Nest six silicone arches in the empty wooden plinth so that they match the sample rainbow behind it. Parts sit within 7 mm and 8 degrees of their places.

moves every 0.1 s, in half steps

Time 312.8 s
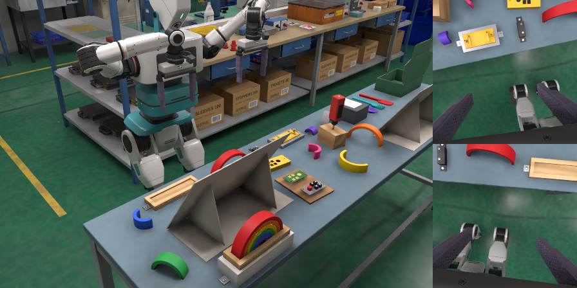C530 R464659600500600500421500438128e396603571 L540651650500600500422500438128e552586725

hold
hold
L508498503500498500500
L518494505497496499500
L527490509496492497500e497500521
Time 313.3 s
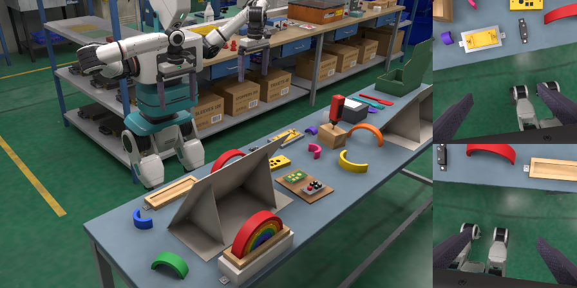C530 R464659600500600500421500438128e396603571 L543650651501600499423500436128e552586726

L538488515496488495500e494500528
L547486519494486496500e495504536
L557484525494484496500e496506542
L565482533491482495500e494508547
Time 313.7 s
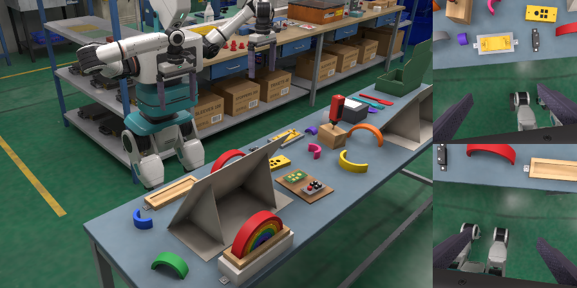C530 R464659600500600500421500438128e396603571 L554646656504600494431498428128e551587733

L570482539491480495500e492514553
L574484546490478498500e493520555
L575488552490476498500e492526557
L577494560490476498500e493532559
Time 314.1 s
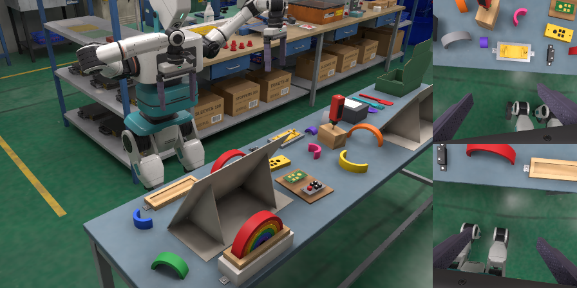C530 R464659600500600500421500438128e396603571 L570643667506599486444492418128e550592746

L574502564489476501500e493540559
L570512566488476503500e496546555
L566522566489478505500e498552550
L560532564490480507500e500558545
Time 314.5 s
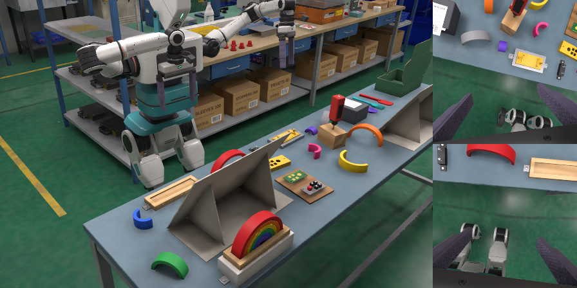C530 R464659600500600500421500438128e396603571 L585647681505597478459482411128e549602758

L554544556489482510500e504566536
L547554546490486512500e508568525
L537564535493490512500
L528570520495494513500
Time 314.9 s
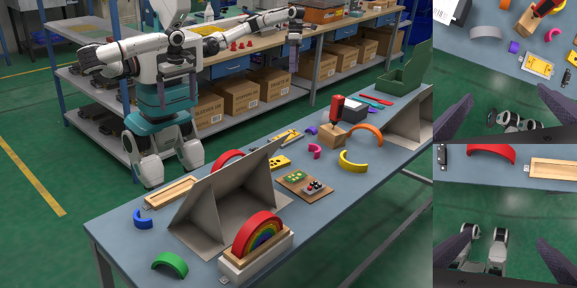C530 R464659600500600500421500438128e396603571 L595659690498596470470471409128e551618764

L521574503495498513500e521566492
L514576488497502513500e525568483
L507572474499506512500e527566469
Re500500500 L502568463503510510500e529558459
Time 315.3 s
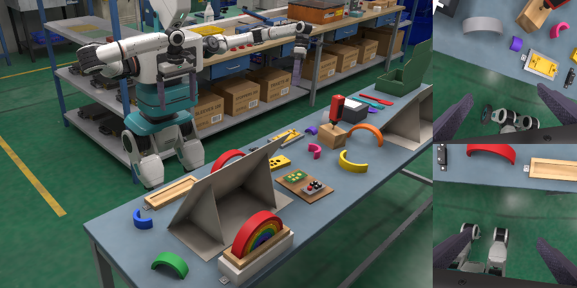C530 R464659600500600500421500438128e396603571 L597675686488594469471466410128e556633761

L499560453504514507500e530550452
L496550442504518503500e531538445
L492544439507518501500e526526445
L495532440508518498500e525518441
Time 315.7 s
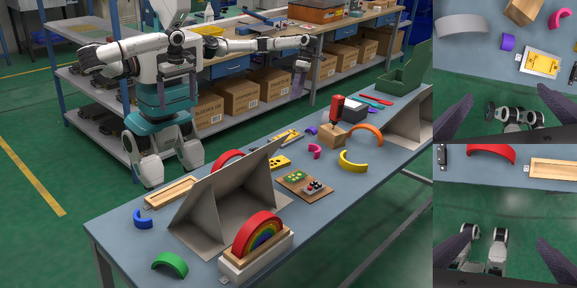C530 R464659600500600500421500438128e396603571 L596686674482595475460469414128e562641749

L496524442509520496500e525508437
L497516444510520493500e520498441
L499506447511518490500e519490439
L501500453510518488500e516484446
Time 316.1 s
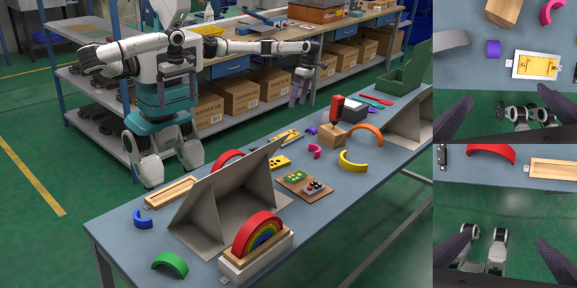C530 R464659600500600500421500438128e396603571 L596688662484598485446479419128e567642735

L504494458510516488500e511484450
L507490463509514487500e510480453
L506488468509512487500e508474458
L507486474509510487500e506474466
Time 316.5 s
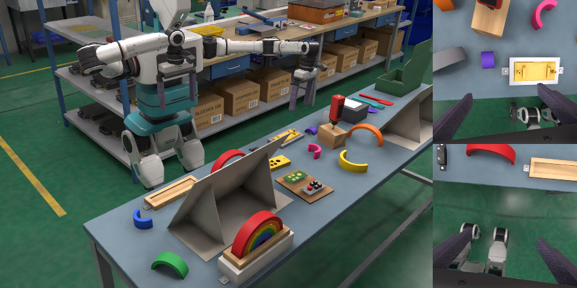C530 R464659600500600500421500438128e396603571 L597686654492599494436490424128e569637725

L507484479508508489500e505480469
L507486483506508490500e500482473
L507488488505506491500e502488481
L505490491504504494500e500490487
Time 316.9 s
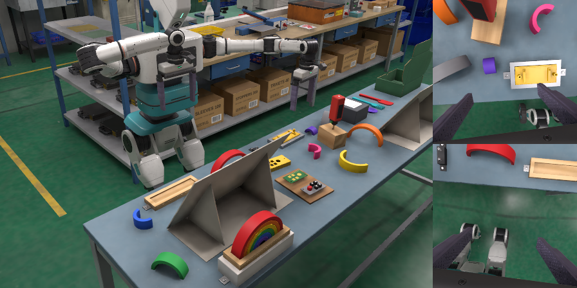C530 R464659600500600500421500438128e396603571 L599683651499600499432498427128e570633719

L504494494503502496500
hold
L500500500
hold
hold
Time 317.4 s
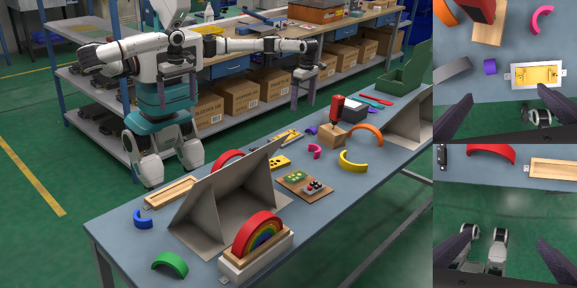C530 R464659600500600500421500438128e396602571 L599683650500600500431500427128e570632717

L513508500500500500460
L530516498500500500460
L550526498500500500460
L562532499499500498460
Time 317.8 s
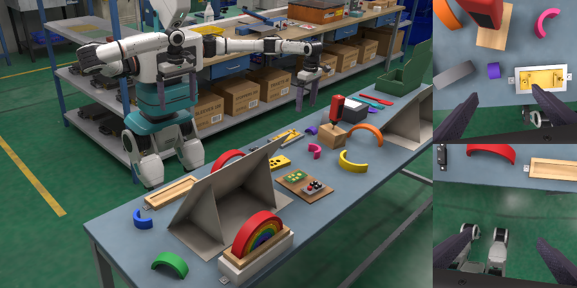C530 R464659600500600500421500438128e396602571 L605686650499600500431500427096e570633715

L553528499501500497466
L539520498
L520510499
L506504499
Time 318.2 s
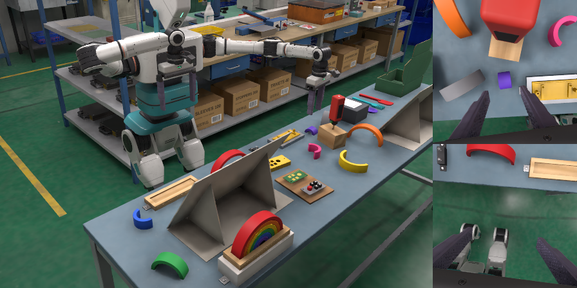C530 R464659600500600500421500438128e396602571 L614690650500600500431500427062e569634709

hold
L500500500500500500500
hold
hold
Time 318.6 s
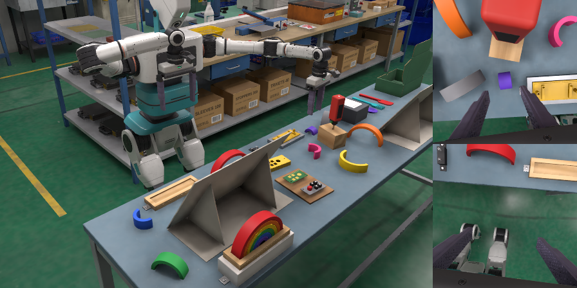C530 R464659600500600500421500438128e396602571 L614691650500600500431500427062e569634709

L500510500
L500526500
L500548500
L500564500
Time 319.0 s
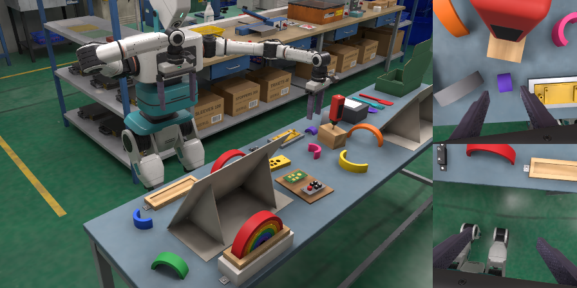C530 R464659600500600500421500438128e396602571 L614698650500600500431500427062e569636710

L500570500
L500568500
L499556498e499514503
L499540498498502501460
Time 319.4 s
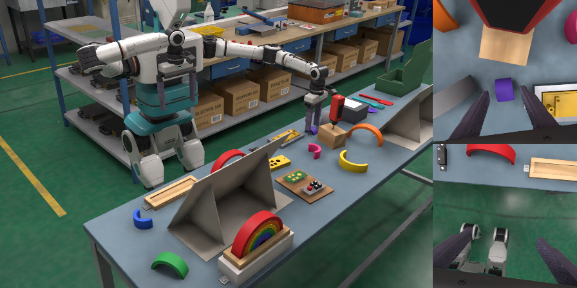C530 R464659600500600500421500438128e396603571 L614712650500600501431500427062e569642710

L502522499498500501460
L500512500500500500460
hold
L500500500500500500466
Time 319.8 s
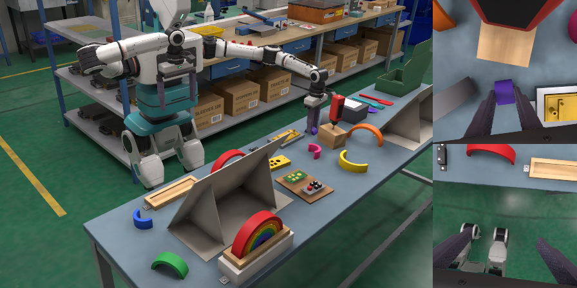C530 R464659600500600500421500438128e396603571 L614714650500600500431500428032e569643710

hold
hold
hold
hold
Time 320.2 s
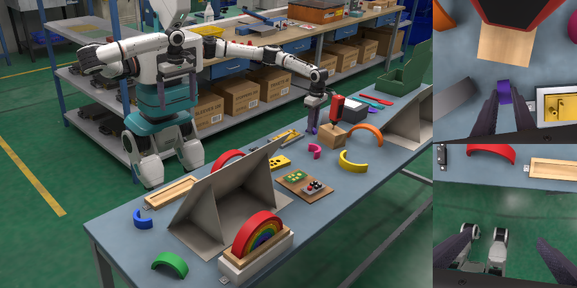C530 R464659600500600500421500438128e396603571 L614714650500600500431500428025e569643710

L500502500500500500491
hold
hold
R500508487500506500472 L500492500500500500504
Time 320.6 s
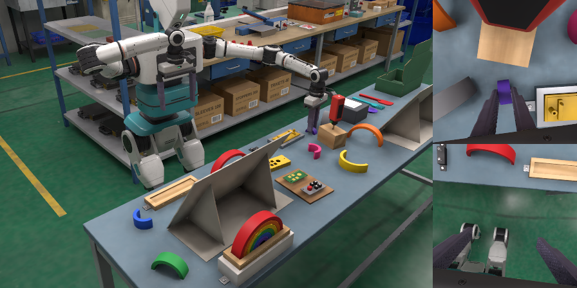C530 R464659600500600500421500438128e396603571 L614714650500600500431500428024e569643710

R501518470500514500500 L500478500
R503530447500526500500 L501448497
R504542427500536500500 L499422498
R503550411500544500500 L492406497500502500500
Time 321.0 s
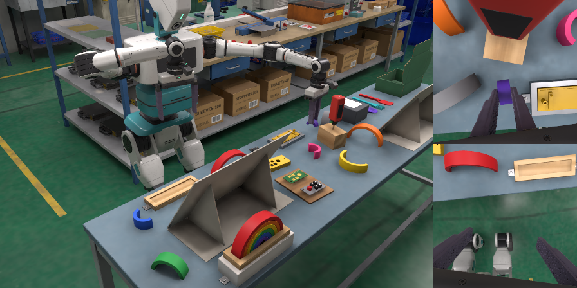C530 R465667587500600501410500457128e393608569 L614701650500600500431500428025e569639710

R505554406499546498500e480524492 L480406492500506500500
R504554404497546499500 L455430477500514500500
R504554404497546499500 L431460465501520502500
R504556404497548499500 L411484455503526501500
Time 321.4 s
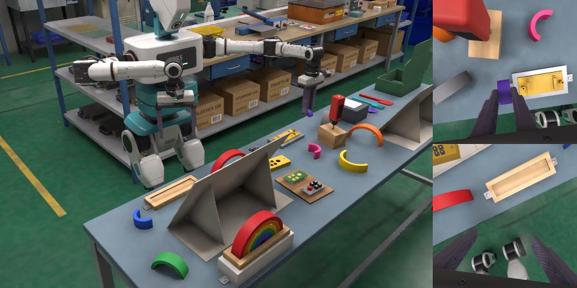C530 R466679566500600501400500492101e391614567 L602688644500600500423500436025e570634711

R507554405497546499500 L398494447501530502500e497496486
R505550411497544499500 L392500444501530502500
R504546418497540499500 L392500444499530503500
R505536437499530498500 L391502446499530503500
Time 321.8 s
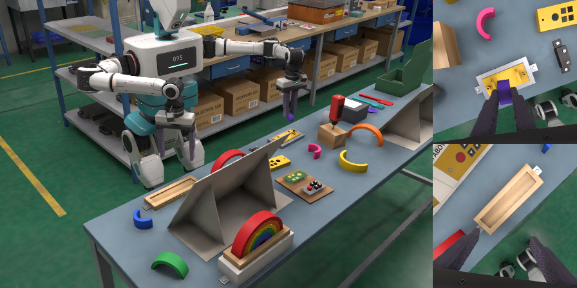C530 R466690547500600501403500523100e393619566 L579688632500600500410500456025e569634706

R503522461499518498500 L393500446498530501500
R503508483497508499500 L393500446500530500500
R502502495 L393500446501532502500e486496440
L394502447501532502500e483496437
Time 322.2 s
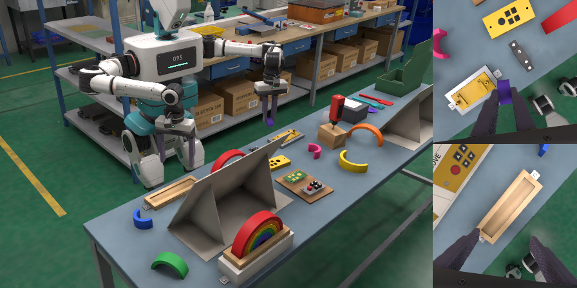C530 R467691544500600500404500529100e395621565 L555688620500600500402501478025e567634694

R501500502500500500500 L394500447498530501500e475496435
L393500446498530501500e471496432
L395500445498530501500
L395500445501530502500
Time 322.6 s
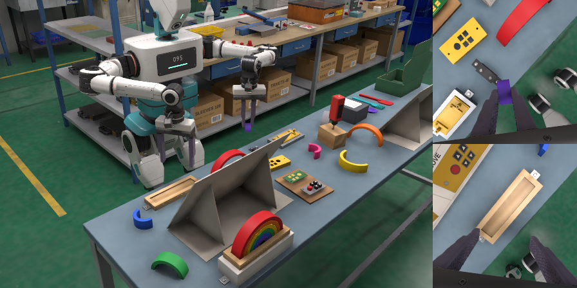C530 R467691544500600500404500529100e395621565 L532688608500600500400500501025e560634679

L393500446501530502500
L393500446498530501500
L396500447497530499500
L398500447498530501500e434490434
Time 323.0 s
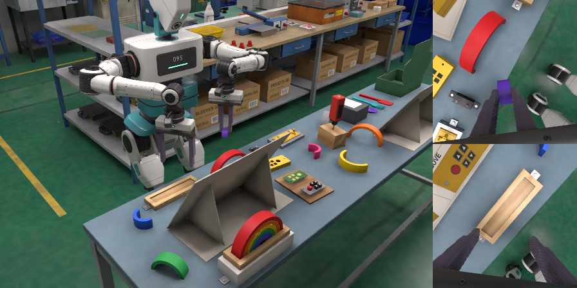C530 R467691544500600500404500529100e395621565 L509688596500600501403500524025e547633662

L405500451498528501500
L429500464498520501500
L455500477498512501500
L480500487498506501500
